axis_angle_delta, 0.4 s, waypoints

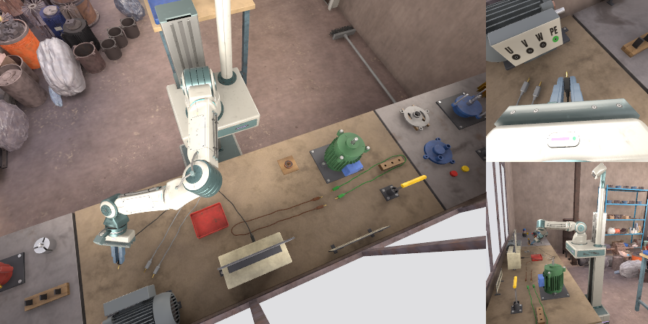R 517 -488 81, 68 -34 -65, -44 -90 1, 12. Base. Camera 689 -75 1044, -37 16 -92, 35 94 2

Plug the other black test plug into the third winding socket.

position: 5.4 -0.1 1.2; rotation: 0.01 -0.01 1.00 20.5; gripper: 0.0
